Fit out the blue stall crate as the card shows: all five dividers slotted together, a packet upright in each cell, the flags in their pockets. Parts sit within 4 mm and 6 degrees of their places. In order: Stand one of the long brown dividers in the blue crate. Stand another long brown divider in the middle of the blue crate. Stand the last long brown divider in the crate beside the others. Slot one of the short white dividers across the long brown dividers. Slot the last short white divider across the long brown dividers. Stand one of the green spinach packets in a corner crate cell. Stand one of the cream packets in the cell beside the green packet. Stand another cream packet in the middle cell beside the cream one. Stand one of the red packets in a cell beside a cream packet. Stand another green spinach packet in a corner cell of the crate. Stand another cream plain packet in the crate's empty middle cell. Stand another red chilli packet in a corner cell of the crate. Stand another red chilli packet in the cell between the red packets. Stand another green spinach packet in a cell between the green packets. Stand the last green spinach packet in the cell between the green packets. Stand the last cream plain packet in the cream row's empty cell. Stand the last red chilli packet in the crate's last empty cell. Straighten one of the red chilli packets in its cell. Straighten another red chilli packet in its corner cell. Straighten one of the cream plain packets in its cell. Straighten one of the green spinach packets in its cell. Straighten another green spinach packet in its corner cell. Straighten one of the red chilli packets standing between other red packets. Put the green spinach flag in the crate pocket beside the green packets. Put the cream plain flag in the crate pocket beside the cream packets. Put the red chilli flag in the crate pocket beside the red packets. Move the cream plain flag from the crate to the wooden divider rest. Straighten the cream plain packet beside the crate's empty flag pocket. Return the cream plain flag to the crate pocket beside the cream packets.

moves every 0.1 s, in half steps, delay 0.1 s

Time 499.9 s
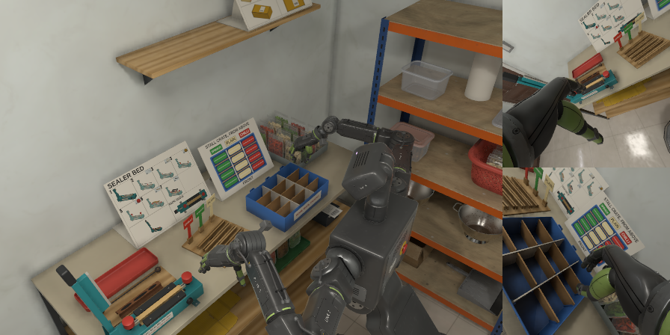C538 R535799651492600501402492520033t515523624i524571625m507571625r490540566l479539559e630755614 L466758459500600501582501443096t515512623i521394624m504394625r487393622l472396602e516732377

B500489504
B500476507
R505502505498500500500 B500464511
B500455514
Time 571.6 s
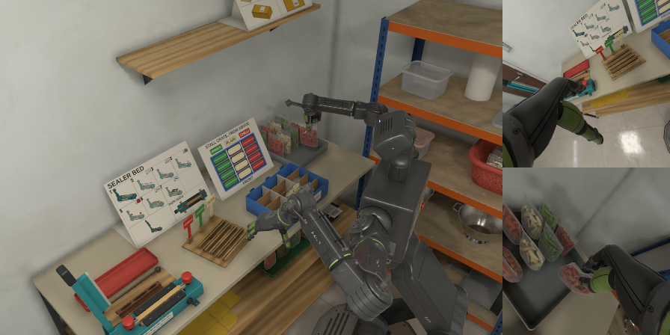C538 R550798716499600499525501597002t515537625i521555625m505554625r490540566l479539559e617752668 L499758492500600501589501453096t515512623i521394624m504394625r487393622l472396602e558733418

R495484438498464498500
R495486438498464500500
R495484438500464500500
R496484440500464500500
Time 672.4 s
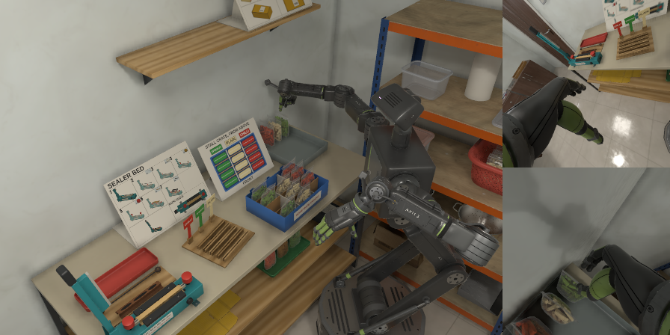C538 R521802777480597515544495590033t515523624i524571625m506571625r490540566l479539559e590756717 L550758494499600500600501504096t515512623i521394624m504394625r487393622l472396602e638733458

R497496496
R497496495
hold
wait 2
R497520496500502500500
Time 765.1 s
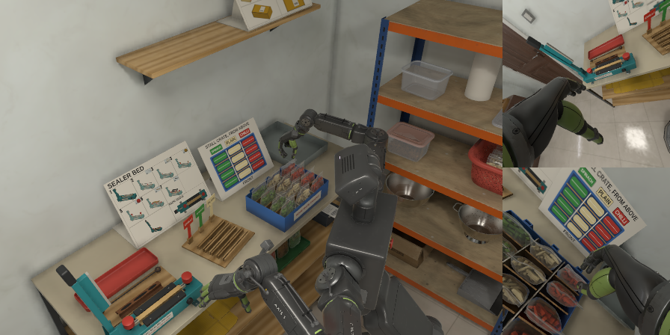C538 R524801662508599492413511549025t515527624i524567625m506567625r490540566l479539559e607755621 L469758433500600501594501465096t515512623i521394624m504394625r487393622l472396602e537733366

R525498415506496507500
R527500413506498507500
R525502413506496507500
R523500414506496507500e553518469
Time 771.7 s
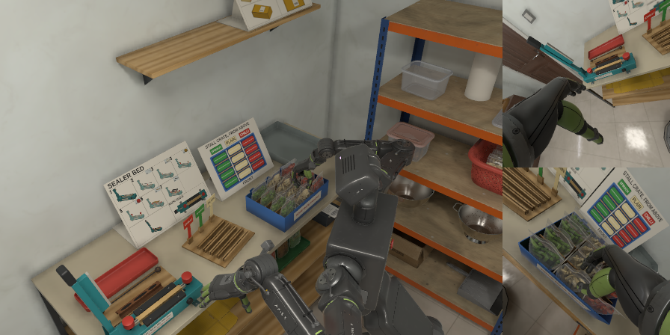C538 R536807618507599493412510547026t515527625i524567625m506567626r490540566l479539559e630761609 L469758433499600501594501465096t515512623i521394624m504394625r487393622l472396602e536734366

R498476500
hold
hold
hold
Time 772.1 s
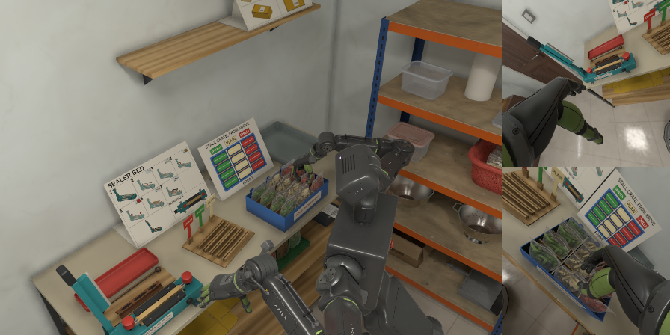C538 R536801618508599493412510546025t515527625i523567625m506567626r490540566l479539559e629762609 L469758433499600501594501465096t515512623i521394624m504394625r487393622l472396602e536733366

hold
hold
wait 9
R473500487503498504500
R448500474506498507500
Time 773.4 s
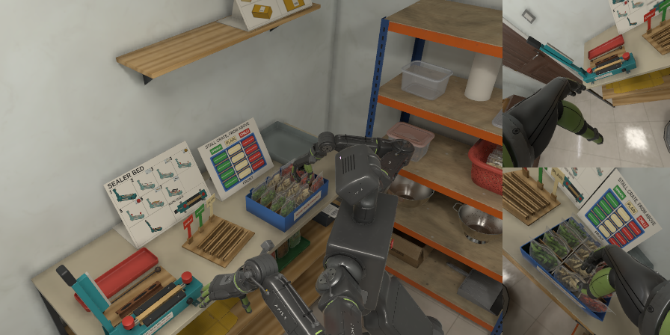C538 R536801618508599493412510547025t515527625i523567625m506567626r490540566l479539559e629761609 L469758433499600501594501465096t515512623i521394624m504394625r487393622l472396602e536733366

R429502466508498509500
R423502463510498510500
R422502461510496510500
R429504462508496511500
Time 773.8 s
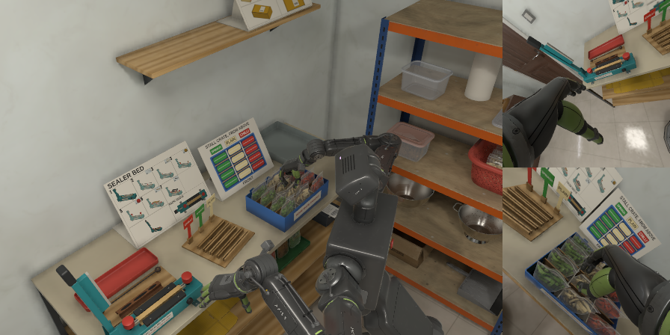C538 R520802611501600499411501545025t515527625i523567625m506567626r490540566l479539559e618758616 L469758433499600501594501465096t515512623i521394624m504394625r487393622l472396602e536733366

R445516471506498509500
R466534483
R484548493502500502500
R498554498
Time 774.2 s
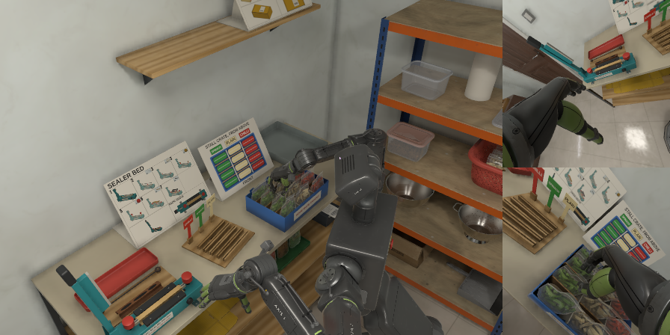C538 R509807606497600503410496544025t515527625i523567625m506567626r490540566l479539559e606756621 L469758433500600501594501465096t515512623i521394624m504394625r487393622l472396602e536733366

R502554502500500502500
R500548502
R500526500
R500508500
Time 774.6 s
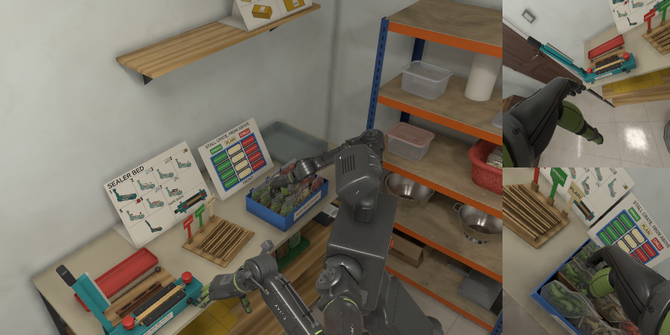C538 R510818606496600503410495544025t515527625i523567625m506567626r490540566l479539559e604757621 L469758433500600501594501465096t515512623i521394624m504394625r487393622l472396602e536733366

hold
R500498500
hold
hold
R500498500
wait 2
Rt500514499i498493500m497492501
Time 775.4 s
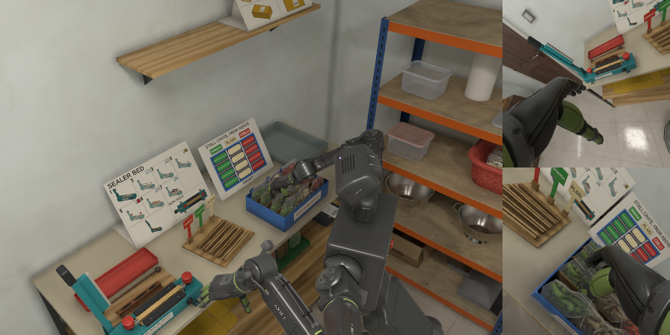C538 R510819606496600503410495544025t515527625i523567625m506567626r490540566l479539559e604757621 L469758433500600501594501465096t515512623i521394624m504394625r487393622l472396602e536733366

Rm497490499
Rt500512499i499493500m498489498
Ri499492499m500491497
Ri499492499
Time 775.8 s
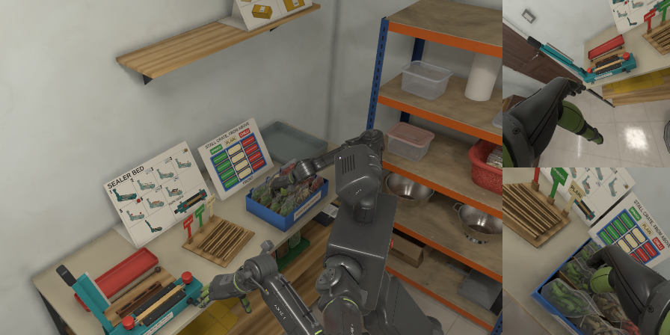C538 R510819606496600503410495544005t515539624i522560625m503557625r490540566l479539559e604757621 L469758433500600501594501465096t515512623i521394624m504394625r487393622l472396602e536733366

hold
Ri500495499
hold
hold
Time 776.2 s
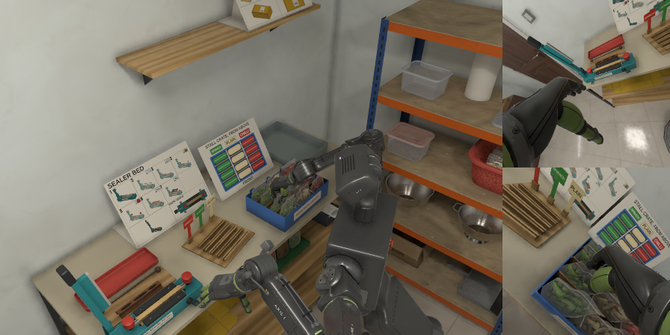C538 R510819606496600503410495544001t515538625i521555625m504554624r490540566l479539559e604757621 L469758433500600501594501465096t515512623i521394624m504394625r487393622l472396602e536733366

R500492502497500496500
R499486504495500495500
R498484502495500495500
R498488502497500495500
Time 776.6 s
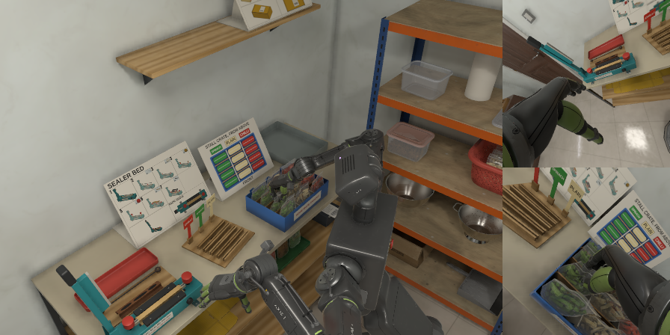C538 R510817606498600501410498544001t515538625i521555625m504554624r490540566l479539559e604757621 L469758433500600501594501465096t515512623i521394624m504394625r487393622l472396602e536733366

R498492502497500495500
R498496502497500495500
R498496502495502495500
R498496502
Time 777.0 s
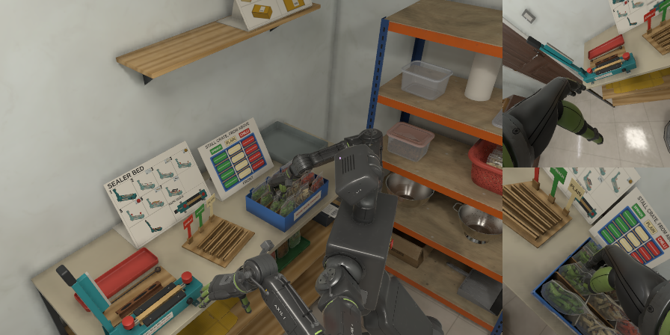C538 R510816606502600498410503544001t515538625i521555625m504554624r490540566l479539559e603756622 L469758433500600501594501465096t515512623i521394624m504394625r487393622l472396602e536733366

R498498502497500496500
R498498502497500495500
R496498503497500495500
R496498503495500497500
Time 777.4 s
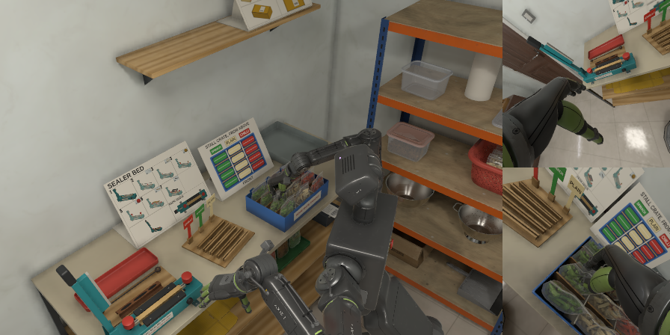C538 R509815607506600495411507544001t515538625i521555625m504554624r490540566l479539559e602756622 L469758433500600501594501465096t515512623i521394624m504394625r487393622l472396602e536733366

R498496502495500497500
R500498502497502496500
R500502500
R500506500500500498500
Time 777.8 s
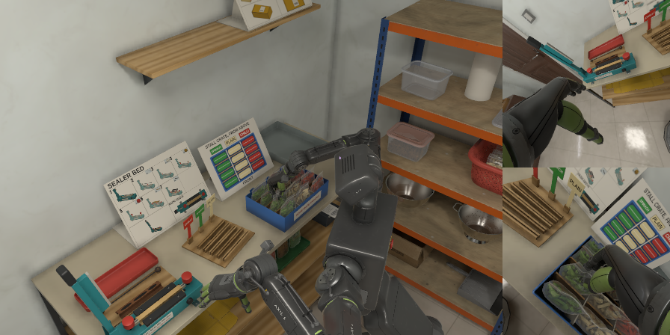C538 R509815607508599492411510545001t515538625i521554625m504554624r490540566l479539559e600756622 L469758433500600501594501465096t515512623i521394624m504394625r487393622l472396602e536733366

R500512500
R500516500
R500510500
hold
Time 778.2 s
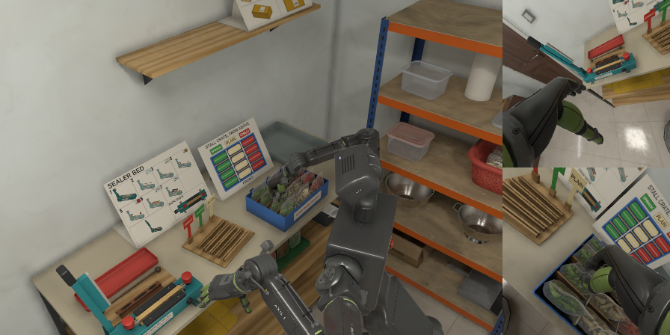C538 R509818607509599492411511544001t515538625i521554625m504554624r490540566l479539559e600756622 L469758433500600501594501465096t515512623i521394624m504394625r487393622l472396602e536733366

hold
Rt500495500i503505500m503506501
Rt501486500i503515500m503516501
Rt501485499i503516500m504516501
R500494500t500492499i501508500m501508500
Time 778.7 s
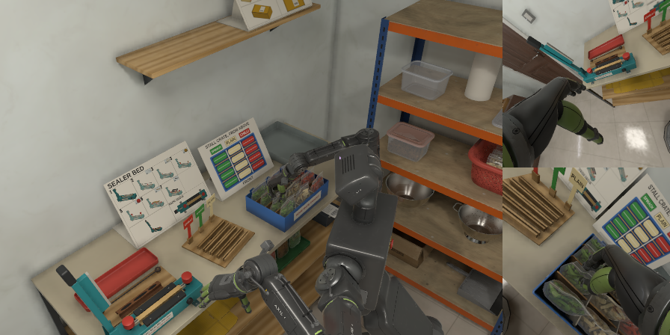C538 R509818607509599492411511544012t515533625i523560625m506560625r490540566l479539559e600756622 L469758433500600501594501465096t515512623i521394624m504394625r487393622l472396602e536733366

R500476500t500499500m499500500
R500456500i499498500
R500444500
R500442500t500501500m500499500
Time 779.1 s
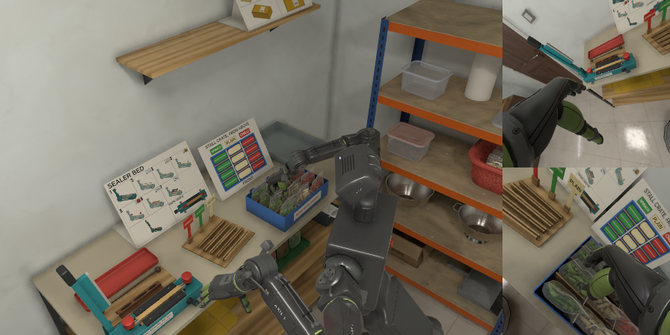C538 R509813607508599493411511544027t515526624i524568625m506568625r490540566l479539559e600756622 L469758433500600501594501465096t515512623i521394624m504394625r487393622l472396602e536733366

R500448500
R500458500
R500476500
hold
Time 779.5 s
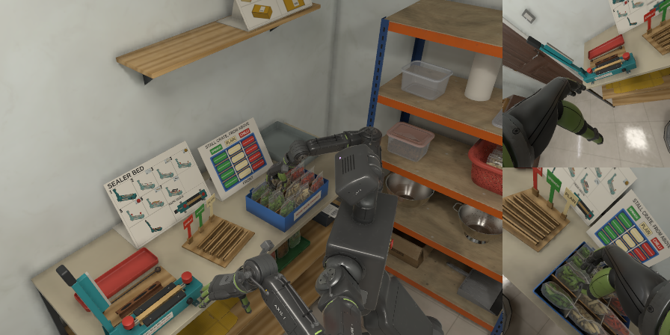C538 R509802607509599493411511544026t515526624i524567625m506567625r490540566l479539559e601754622 L469758433500600501594501465096t515512623i521394624m504394625r487393622l472396602e536733366

hold
hold
hold
hold
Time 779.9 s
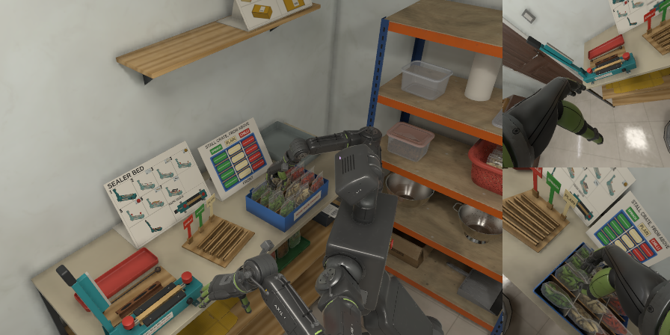C538 R509801607509599493411511544026t515526624i524567625m506567625r490540566l479539559e600754622 L469758433500600501594501465096t515512623i521394624m504394625r487393622l472396602e536733366

hold
hold
hold
hold
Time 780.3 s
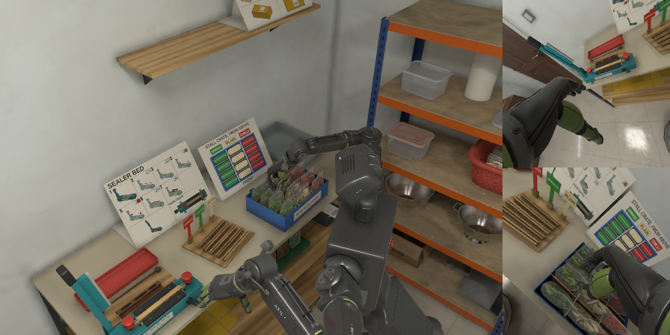C538 R509801607509599493411511544026t515526624i524567625m506567625r490540566l479539559e600754622 L469758433500600501594501465096t515512623i521394624m504394625r487393622l472396602e536733366

R498500500503500504500
R496502503503500505500
R498502502505498505500
R496502503506498507500
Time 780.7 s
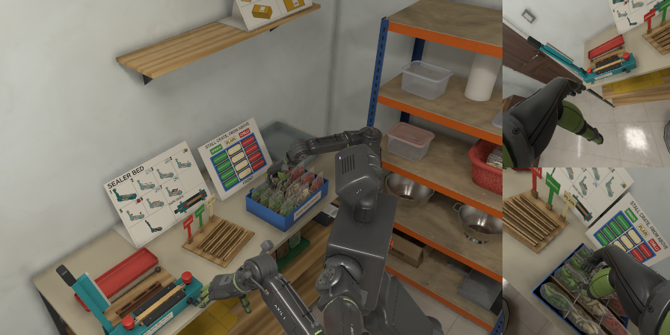C538 R509802607507600494411509545025t515526624i524567625m506567625r490540566l479539559e601755622 L469758433500600501594501465096t515512623i521394624m504394625r487393622l472396602e536733366

R496502503506500507500
R496502503506500507500
R498502502506498507500
R498504502505498505500
